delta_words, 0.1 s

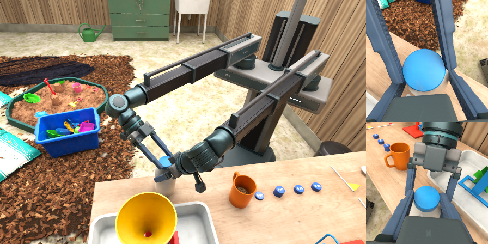R -22 574 466, 70 57 -44, -53 0 -85, 47. L -16 637 462, -41 83 37, 68 1 74, 72. Camera 1542, 4 65 76, 100 -7 0

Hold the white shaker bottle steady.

R away 2 cw 13 close 38 L right 0 tipaway 0 close 10
